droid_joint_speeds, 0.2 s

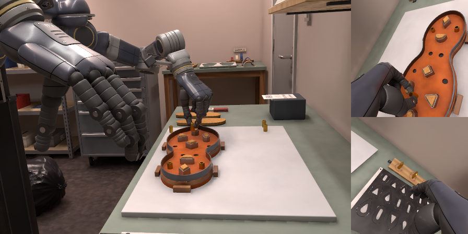R joints 85 69 -48 102 71 -97 2, 418 -442 215, 0 0 -100, 100 0 0, 96, tips 15 -12 123, 21 106 124, 4 106 125, -13 107 122, -28 104 102. L joints 53 71 -84 112 62 -74 23, 445 129 80, -10 7 -99, -82 56 12, 0, tips 15 -37 124, 16 -59 125, 7 -44 65, -10 -41 57, -21 -40 52. Torso joints 572. Base. Camera 593 -780 331, -20 95 -24, 98 20 -6

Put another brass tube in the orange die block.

[0.00, 0.01, 0.01, 0.00, 0.01, 0.00, 0.00, 0.00, 0.000, 0.000, 0.000, 0.000, 0.000, 0.000, 0.000, 0.000, 0.000, 0.000, 0.000, 0.000, 0.000, 0.000, 0.000, -0.96, 0.17, 0.07, -0.43, 0.35, 0.02, -0.40, 1.00, 0.000, 0.000, 0.000, 0.000, 0.000, 0.000, 0.000, -0.003, -0.008, 0.000, 0.000, 0.000, 0.000, 0.000, 0.000, -0.003, 0.000, 0.000, 0.00]
